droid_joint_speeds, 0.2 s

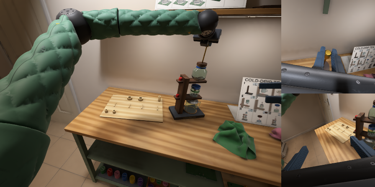R joints 32 51 -1 129 -68 69 -17, 600 -248 400, 23 93 -28, 96 -26 -7, 110. L joints 115 23 -99 93 -123 58 69, 937 -87 488, 84 -24 -48, -28 -96 -1, 17. Torso joints 598. Camera 147 25 601, 81 28 -52, 32 -95 -1

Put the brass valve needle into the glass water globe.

[0.00, 0.00, 0.00, 0.00, 0.00, 0.00, 0.00, 0.00, -0.11, 0.03, -0.04, 0.09, -0.18, -0.02, 0.13, 1.00, -0.001]
